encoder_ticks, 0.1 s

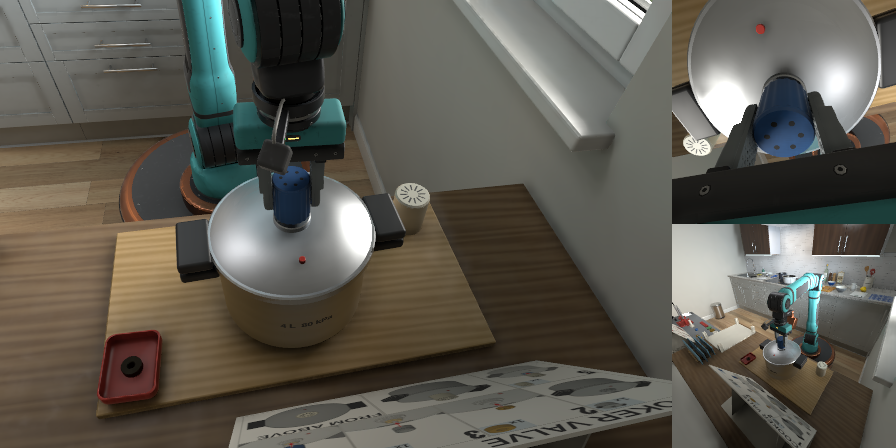R joints 9 4 88 0 88 -167, 689 -94 212, 0 1 -100, -37 -93 -1, 44. Camera 1046 -265 614, -55 37 -75, 50 86 6
2146,2090,3051,2052,3050,146,44

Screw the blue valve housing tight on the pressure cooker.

2145,2090,3051,2053,3050,278,35
